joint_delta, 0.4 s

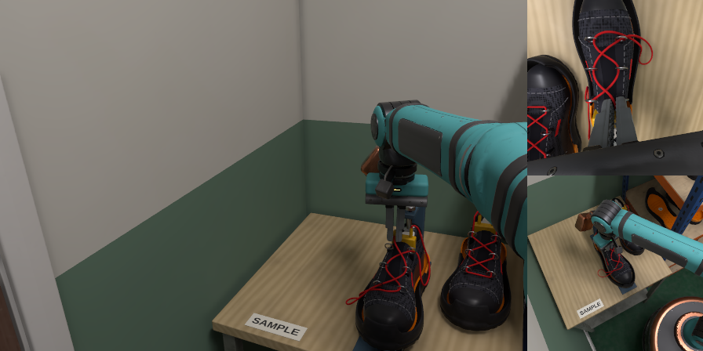R joints -39 2 96 0 81 17, 544 388 158, 1 0 -100, -37 93 0, 5. Camera -238 77 615, 73 58 -36, 61 -79 -7

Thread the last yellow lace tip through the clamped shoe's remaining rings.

R470466560483450626495
